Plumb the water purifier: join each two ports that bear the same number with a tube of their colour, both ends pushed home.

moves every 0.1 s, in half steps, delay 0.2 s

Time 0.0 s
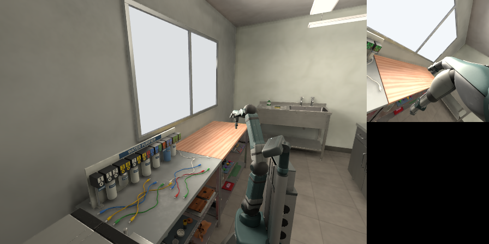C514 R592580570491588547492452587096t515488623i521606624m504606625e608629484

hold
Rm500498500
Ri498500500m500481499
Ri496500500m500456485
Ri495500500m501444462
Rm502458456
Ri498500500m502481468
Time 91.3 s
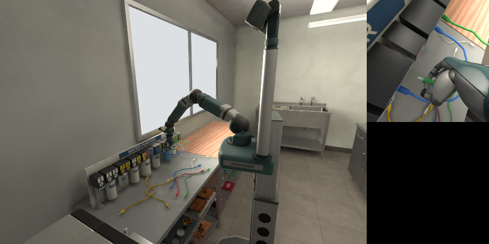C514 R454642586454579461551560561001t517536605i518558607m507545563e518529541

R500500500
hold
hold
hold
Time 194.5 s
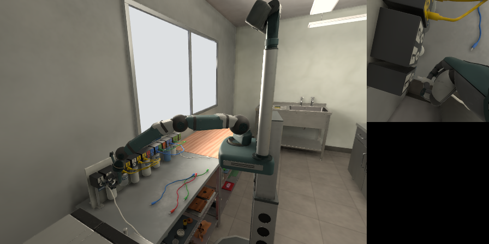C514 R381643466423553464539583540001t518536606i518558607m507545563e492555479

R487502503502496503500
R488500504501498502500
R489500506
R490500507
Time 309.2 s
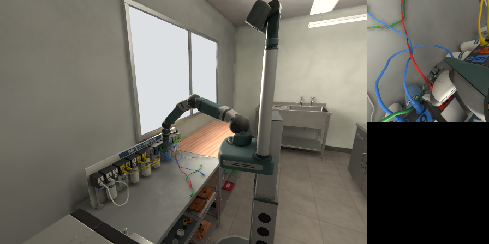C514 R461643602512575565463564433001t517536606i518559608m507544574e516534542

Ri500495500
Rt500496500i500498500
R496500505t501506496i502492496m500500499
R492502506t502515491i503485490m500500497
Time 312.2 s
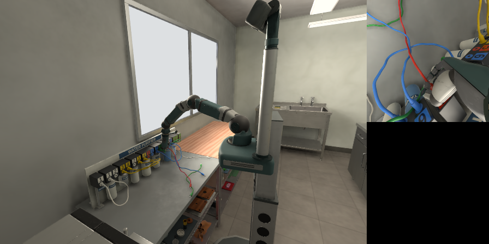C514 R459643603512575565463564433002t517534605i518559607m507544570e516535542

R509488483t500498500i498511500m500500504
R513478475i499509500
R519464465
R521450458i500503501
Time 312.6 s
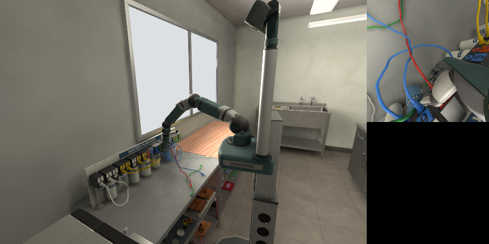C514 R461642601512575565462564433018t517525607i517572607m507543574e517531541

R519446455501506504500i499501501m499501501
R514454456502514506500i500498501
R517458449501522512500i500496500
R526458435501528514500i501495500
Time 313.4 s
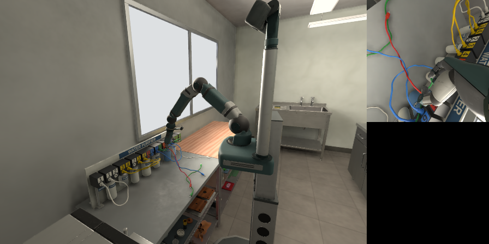C514 R471625579517576563439558446017t517525607i517570608m506544574e525507528

R550528395492538526500
R551546400492536526500
R553562408490536526500
R554572416490536526500
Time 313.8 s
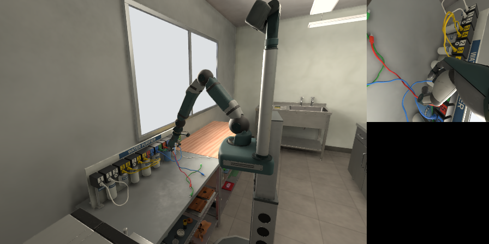C514 R482629555518582554415541466016t517525607i517569608m506544574e532496517

R554578423487534525500
R555582427487532525500
R554586433485532527500
R552588440485532527500
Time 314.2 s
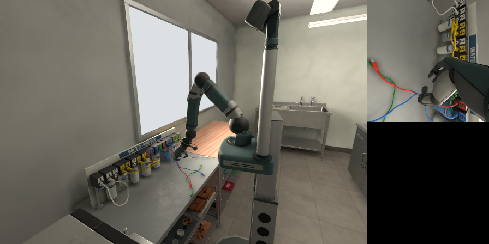C514 R494645539514589543403522486016t517525607i517569608m506544574e524503518

R546580449487530525500
R538568461489524521500
R525550473491516515500
R515536483493512511500
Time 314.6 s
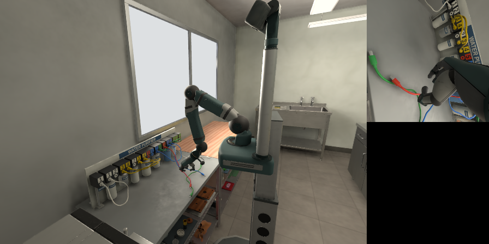C514 R503661528506595532400504505016t517525607i517569608m506544574e509523523

R507520492
hold
hold
R500500500
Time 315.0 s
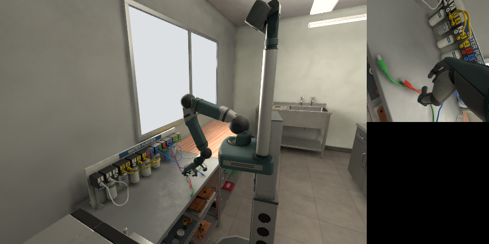C514 R505666525503596528401500510016t517525607i517569608m506544574e506531525

R500504500
R501522502
R502542503500502500500
R502550503
R501542502
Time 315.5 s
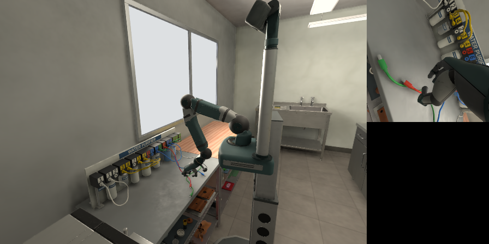C514 R505668525503596529401500510016t517525607i517569608m506544574e505533525

R500526500
hold
R500500500
hold
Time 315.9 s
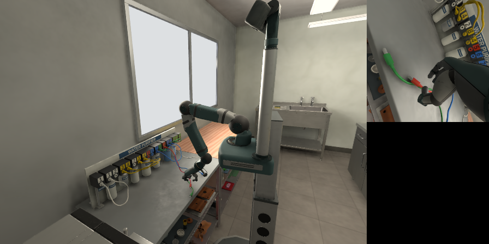C514 R505676526503596528401500511016t517525607i517569608m506544574e503543527

hold
hold
R500516500t500503500i500496500
R500532500
R500538500
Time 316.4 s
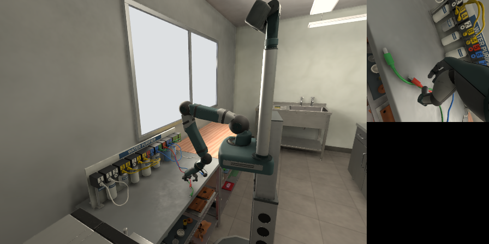C514 R505676526503596528401500511016t517525607i517568608m506544574e502544527

R500534500t500500499i500498499
R500526500t501505498i501493497m500500498
R500518500t500500499i500498499m501500500
R500508500t501505499i501495498m500500498
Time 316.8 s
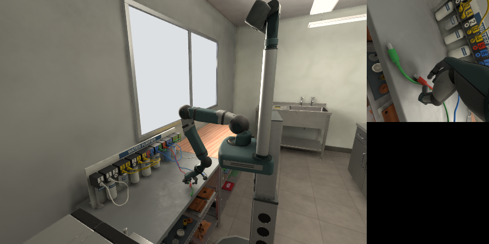C514 R505684526503596528401500511011t517528606i517565608m506544574e501552528

Rt500499501i499503501m500500502
R500500500
Rm500500502
Rt500504501i500496501
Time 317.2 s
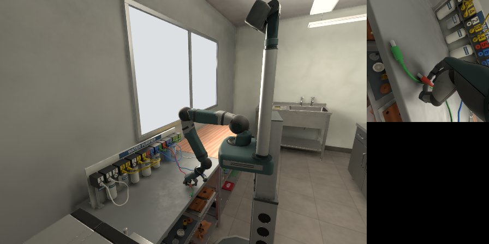C514 R505685526503596528401500511007t518531606i518562607m506543573e501553528

R500502497
R501502494t500504500
Rt500503500i501494500
Rt501501498i501496498
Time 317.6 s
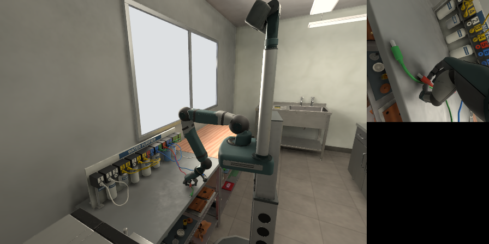C514 R505686526503596528401500511004t517533607i518561608m506543574e501553527

R500500500500500500500t501510494i502489493m500500497
Rt503518488i504483487
Rt502519489i504482488m500500497
Rt502519489i504481488m500500497
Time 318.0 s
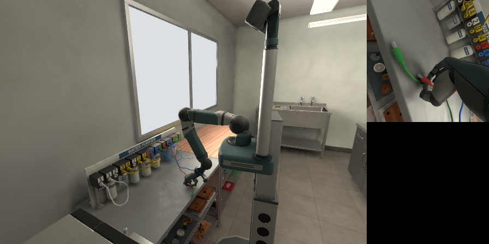C514 R505686525503596528401500511001t518534605i518558607m506543573e501553527

R498492501497504500500t502518490m500500497
R498482501493508501500m500500497
R495472504488514501500m500500497
R492466506486520501500
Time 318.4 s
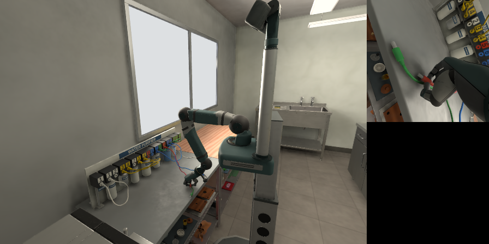C514 R505685525503596527401500512000t518536605i519558607m506544569e501551527

R484456512481526502500m500500497
R478450514480530503500
R472446516478530502500m500500497
R469446519478530502500
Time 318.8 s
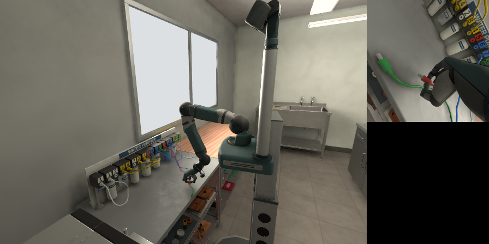C514 R503677527505599515404501527000t518536605i519558607m506544566e504539528

R465446520478532502500
R463446521478532502500t503518490m500501499
R460446523478532502500
R460448523478532502500
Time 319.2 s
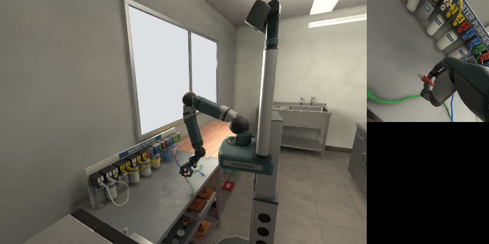C514 R497666529505600498412506547000t518536605i519558607m506544564e511523526

R457450523480532503500
R457450523481532502500
R456450524480532500500
R456452524480534500500
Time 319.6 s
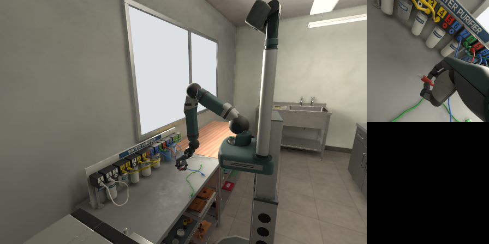C514 R488656533502598483425513565000t518536605i519558607m506545563e517512523

R454454525481534502500
R453456524481534502500
R453458524482534499500
R453462524482534499500
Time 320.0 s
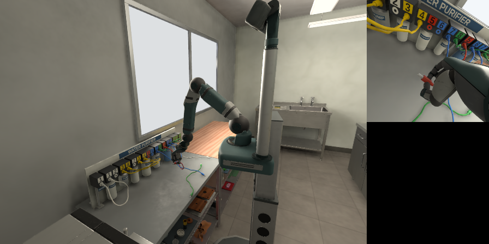C514 R478646538495595469442522578000t518536605i519558607m506545563e522505521

R453466524483534501500
R450468524484534499500
R452472522484534499500
R452476522484534499500
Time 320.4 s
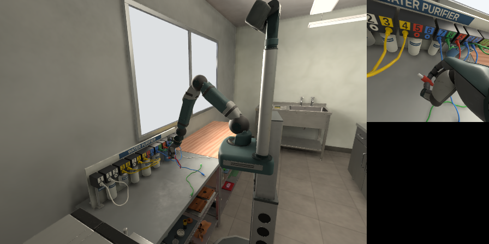C514 R468638542487590459462533586000t518536605i519558607m506545563e524503520

R450482521484534499500
R450488521485534497500
R452496520485536497500
R451502518486536498500
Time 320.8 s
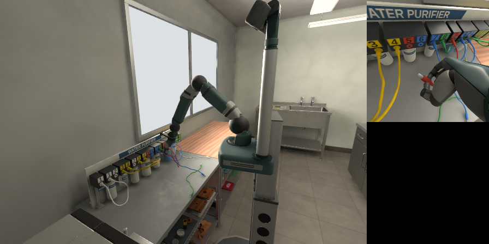C514 R459634546478586454481542589000t518536605i519558607m506545563e523504520

R452510517486536498500i504480486
R452516517488536497500
R454524515488536497500
R455530514488536497500
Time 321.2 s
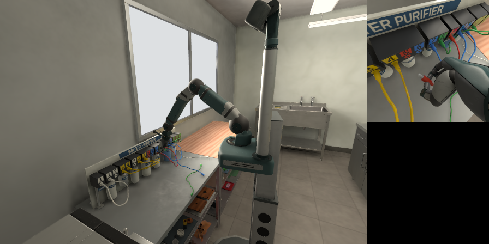C514 R447634549466581452507553584000t518536605i519558607m506545563e516512522

R459536512489536496500
R463536511489534496500
R472530509492530496500
R481522507493524498500
